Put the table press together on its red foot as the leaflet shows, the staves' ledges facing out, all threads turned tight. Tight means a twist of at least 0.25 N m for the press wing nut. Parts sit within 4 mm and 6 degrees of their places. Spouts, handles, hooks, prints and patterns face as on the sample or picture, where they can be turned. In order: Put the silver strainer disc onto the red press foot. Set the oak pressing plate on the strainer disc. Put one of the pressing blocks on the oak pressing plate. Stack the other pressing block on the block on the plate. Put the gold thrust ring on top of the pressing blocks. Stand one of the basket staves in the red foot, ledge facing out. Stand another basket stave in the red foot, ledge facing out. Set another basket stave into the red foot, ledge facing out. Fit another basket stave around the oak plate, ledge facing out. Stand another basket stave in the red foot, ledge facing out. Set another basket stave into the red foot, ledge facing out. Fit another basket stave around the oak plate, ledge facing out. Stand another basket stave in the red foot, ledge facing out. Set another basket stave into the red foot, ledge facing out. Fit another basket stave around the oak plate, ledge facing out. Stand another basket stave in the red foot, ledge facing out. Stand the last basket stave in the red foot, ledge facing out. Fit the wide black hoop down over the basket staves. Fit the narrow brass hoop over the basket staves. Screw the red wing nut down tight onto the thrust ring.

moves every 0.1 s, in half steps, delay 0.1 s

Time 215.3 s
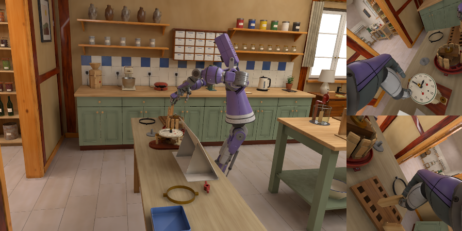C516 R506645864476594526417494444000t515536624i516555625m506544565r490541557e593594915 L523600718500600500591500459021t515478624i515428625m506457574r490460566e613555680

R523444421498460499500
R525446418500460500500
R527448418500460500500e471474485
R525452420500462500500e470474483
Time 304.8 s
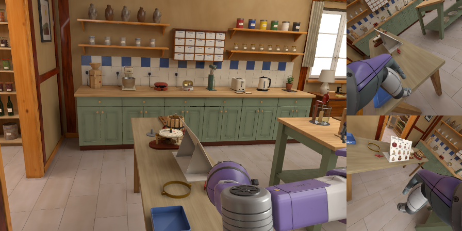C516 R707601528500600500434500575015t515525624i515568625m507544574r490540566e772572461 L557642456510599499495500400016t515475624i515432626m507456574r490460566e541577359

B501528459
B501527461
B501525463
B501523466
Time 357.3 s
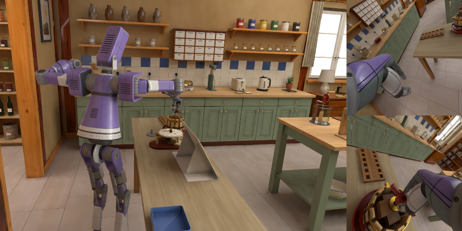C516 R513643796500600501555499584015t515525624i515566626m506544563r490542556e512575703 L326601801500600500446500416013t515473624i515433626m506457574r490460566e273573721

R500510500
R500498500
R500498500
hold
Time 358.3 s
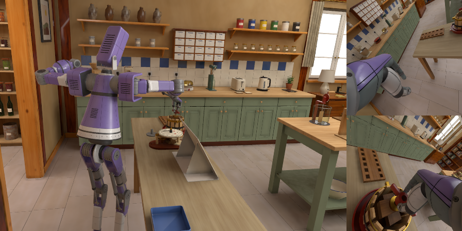C516 R513644797500600501556499583015t515525624i515565626m506544563r490542556e511576703 L326601801500600500446500416013t515473624i515433626m506457574r490460566e273573721

R502500499500600500500
R502500499500608500500
R502500499501606502500
R502500499501604502500
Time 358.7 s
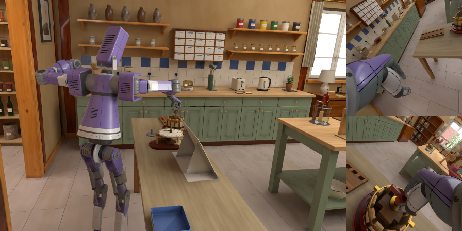C516 R513644796500600501594499535015t514524624i515565626m506544563r490542556e505578715 L326601801500600500446500416013t515473624i515433626m506457574r490460566e273573721

R499500498498572501500
hold
Rt504519495m500501499r500501500
R499500498500500500500
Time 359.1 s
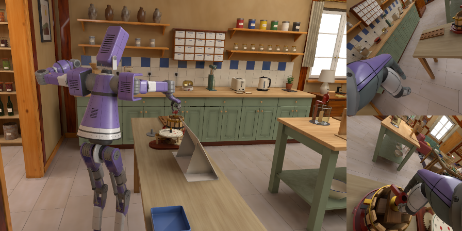C516 R513644796500600501599500484015t513524624i515565626m506544563r490542556e496581726 L326601801500600500446500416013t515473624i515433626m506457574r490460566e273573722

hold
Rt502516496i502485495
Rt501507499i501494499
R500500500t500499500i500501500
Ri500501500
Rt500498500i500501500
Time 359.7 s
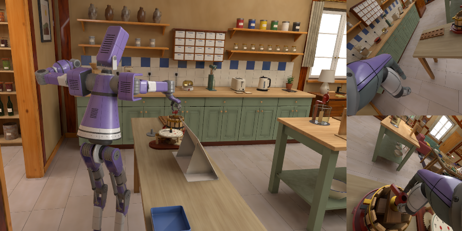C516 R513644796500600501599500484018t514523624i515567626m506545562r490543556e496581726 L326601801500600500446500416013t515473624i515433626m506457574r490460566e273573721

Rt500498500i500502500
Rt500495500i500505500m500500501
Rt500491500i500513499m500499505r500498504
Rt500486500i500515499m500498507r500499505
Rt500483500i500517499m500498507r500499505
Rt501483500i500517500m500499507r500499506
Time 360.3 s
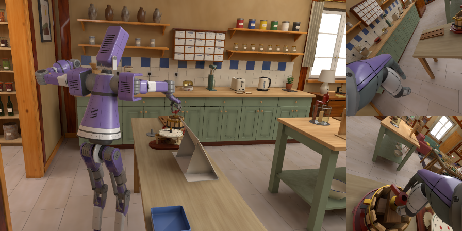C516 R513644796500600501599500484032t514514624i515578625m506544566r490542559e496581726 L326601801500600500446500416013t515473624i515433626m506457574r490460566e273573721

Rt501483500i500517500m500500505
Rt501487499i501513500r500499504
Rt500490498i500508499r500499502
R488502489i500506499m500500501e509492493
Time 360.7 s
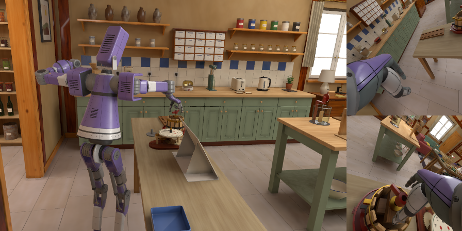C516 R513644796500600501599500484063t515493624i515600625m506543573r490541565e496581726 L326601801500600500446500416013t515473624i515433626m506457574r490460566e273573721

R459504458t500497499e524490475
R438504441498496501500
R436500451498486501500
R439504474498476501500
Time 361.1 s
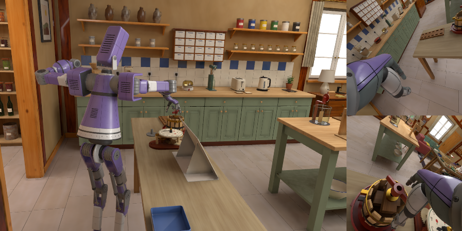C516 R506644789500600501599500485071t515488623i515605624m506543574r490540566e500580722 L326600801500600500446500416013t515473624i515433626m506457574r490460566e273573721

R443502495498472501500
R445502511498472501500
R449502531498470501500
R462502548501470502500
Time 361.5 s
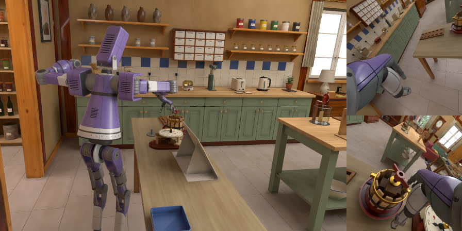C516 R494645787501600500600499503072t515488623i514607623m506543574r490540566e501580720 L326601801500600500446500416013t515473624i515433626m506457574r490460566e273573721

R490502559501472502500i501498501e482494524
R522502556500472500500e491492513
R551500542502470499500e508494492
R571498517502470499500i502501500e528494467
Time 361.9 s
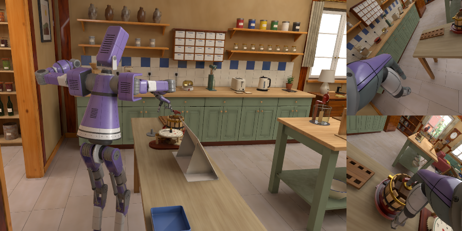C516 R491646798500600499597500524071t515488623i514604624m506543574r490540566e497580725 L325601801500600500446500416013t515473624i515433626m506457574r490460566e273573722

R581500485500472500500e545494446
R575504456500472500500i501504499e556494426
R555502430502472499500
R527502418502478499500
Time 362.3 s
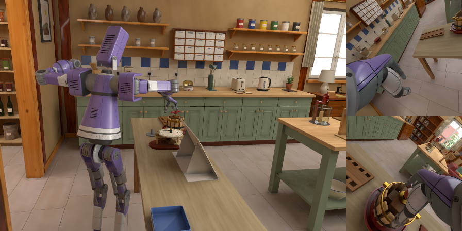C516 R506646796500600500590500544070t515488623i517604624m506543574r490540566e505578715 L326601801500600500446500416013t515473624i515433626m506457574r490460566e273573722

R492502421i499502499
R462502438i498501499
R438502464499500502500
R426504490e490498524
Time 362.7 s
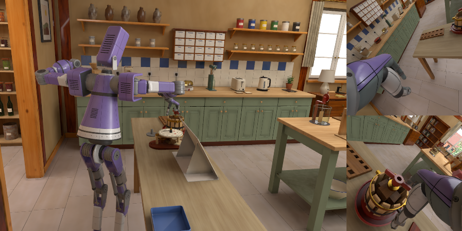C516 R506646781501600501585499553072t515488623i516607623m506543574r490540566e513578700 L326601801500600500446500416013t515473624i515433626m506457574r490460566e273573721

R427504523i499501499
R443502549
R470502569
R502502572500500500500i501504499
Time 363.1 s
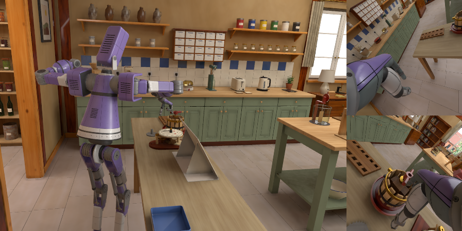C516 R493646784500600500585500553070t515488623i514603624m506543574r490540566e509578708 L326601801500600500446500416013t515473624i515433626m506457574r490460566e273573721

R533502565
R557500546i502506498
R574500519i502505498e506494492
R575500487i501505498
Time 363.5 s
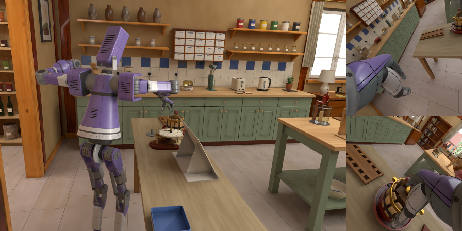C516 R497647797500600500585500553070t515488623i515604624m506543574r490540566e504580716 L326601801500600500446500416013t515473624i515433626m506457574r490460566e273573721

R562502455
R536502436
R506502426i499506498
R477504432
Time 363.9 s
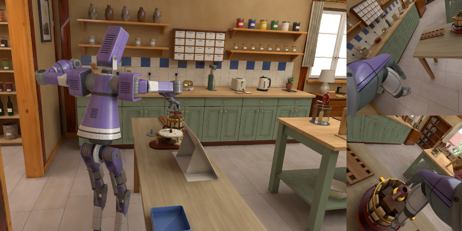C516 R510647790500600500585500553071t515488623i517606624m506543574r490540566e510579706 L326601801500600500446500416013t515473624i515433626m506457574r490460566e273573721

R450504448i498503499
R432502473i498499500e496496507
R424502505i498496501e484498538
R435502535i500495502e473502558
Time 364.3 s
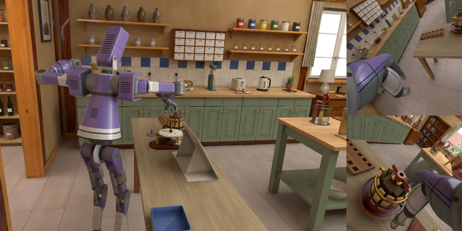C516 R501648779500600501585499553074t515488623i515611621m506543574r490540566e513579700 L326601801500600500446500416013t515473624i515433626m506457574r490460566e273573721

R452504559e467506567
R483500573i501499500
R516502572
R544500558i502502499
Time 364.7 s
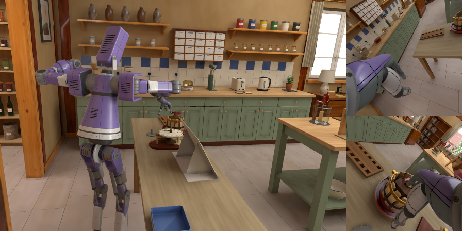C516 R492648789500600500585500553070t515488623i514603624m506543574r490540566e506579713 L326601801500600500446500416013t515473624i515433626m506457574r490460566e273573722

R566500535i502506498
R574502504i502508497
R571502472i501510497e526492459
R553502445i500510496
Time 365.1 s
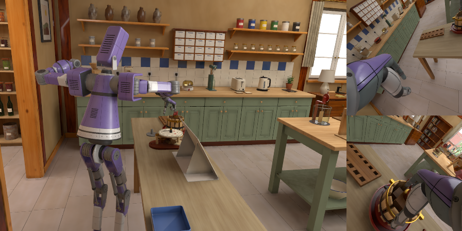C516 R503648797500600500585500553069t515488623i516600625m506543574r490540566e505580714 L326601801500600500446500416013t515473624i515433626m506457574r490460566e273573721

R526500430
R494504427i498506497
R463504436
R452502455i498503498
